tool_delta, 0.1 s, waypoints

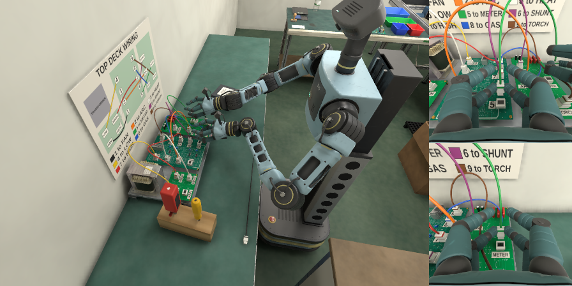R -120 700 878, -92 35 18, 19 -1 98, 17, tips 19 -17 131, 19 17 131, -19 13 131, -19 -11 130. L -76 702 728, -95 26 18, 19 2 98, 18, tips 19 17 131, 19 -17 131, -19 -12 131, -19 12 130. Base. Camera 822, 0 73 68, 100 0 0

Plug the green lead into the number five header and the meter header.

R499500500500500500500t500501500i500500500m500459467r500542467 L500500500499499501501m500541467r500459468 B500499500
